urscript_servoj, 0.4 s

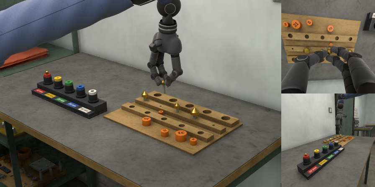R joints 122 46 -122 102 -73 23 48, 771 -316 155, 0 10 -100, -11 99 10, 0, tips 0 -13 176, 15 16 179, -15 3 175. Torso joints 624. Camera -223 -1445 751, 57 72 -39, 78 -63 -4
servoj([2.1321, 0.7961, -2.1246, 1.7883, -1.2769, 0.3959, 0.8367])
rq_move(255)
set_thumb([0.000, -0.013, 0.176])
set_index([0.015, 0.016, 0.179])
set_middle([-0.015, 0.003, 0.175])
set_torso([0.624])

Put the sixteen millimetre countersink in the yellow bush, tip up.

servoj([2.1083, 0.7200, -2.0512, 1.8986, -1.2430, 0.3828, 1.0410])
set_thumb([0.000, -0.003, 0.172])
set_index([0.015, 0.003, 0.174])
set_middle([-0.015, 0.002, 0.175])
set_torso([0.623])
